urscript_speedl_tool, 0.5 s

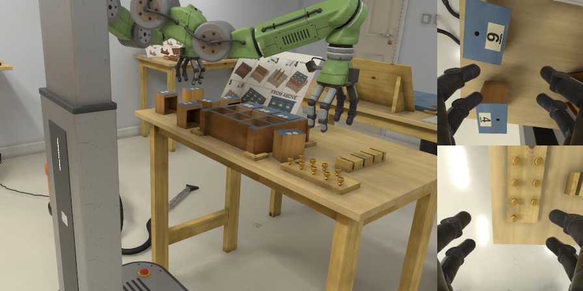R 283 261 978, 0 100 0, 76 0 65, 87, tips 19 -51 147, 18 51 146, -18 52 147, -18 -52 147. L -108 305 1721, 0 100 0, 72 0 -69, 66, tips 18 41 146, 18 -41 146, -18 -41 146, -18 41 146. Base. Camera 435, 1 32 95, 100 -4 0

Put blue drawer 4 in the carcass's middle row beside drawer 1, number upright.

speedl(in_tool([0.002, -0.002, -0.001, 0.00, 0.00, 0.00]), a=5) # right
rq_move(80) # right
set_thumb([0.000, 0.000, 0.000]) # right
set_index([0.000, 0.000, 0.000]) # right
set_middle([0.000, 0.000, 0.000]) # right
set_ring([0.000, 0.000, 0.000]) # right
speedl(in_tool([-0.003, -0.001, -0.001, 0.00, 0.00, 0.00]), a=5) # left
rq_move(120) # left
set_thumb([0.000, 0.000, 0.000]) # left
set_index([0.000, 0.000, 0.000]) # left
set_middle([0.000, 0.000, 0.000]) # left
set_ring([0.000, 0.000, 0.000]) # left
set_base([-0.201, 0.035, 0.000])
